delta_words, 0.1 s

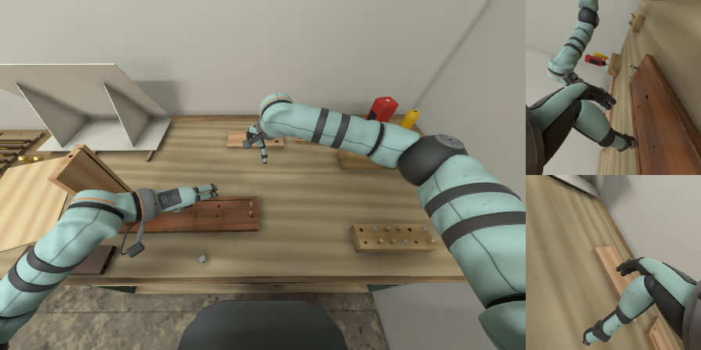R -19 405 420, 0 100 -1, -42 1 91, 81, tips 13 -19 98, 18 97 99, 3 99 100. L -157 406 240, 18 85 50, -90 35 -26, 61, tips 13 -2 104, 18 -76 105, 4 -76 105. Base. Head 0 42. Camera 480, 0 79 62, 100 0 0

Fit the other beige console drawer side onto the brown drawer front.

R right 5 down 4 away 45 cw 10t500499499i500500500m500498501 L right 0 close 1t500500500i500500500m500500500 B500500500
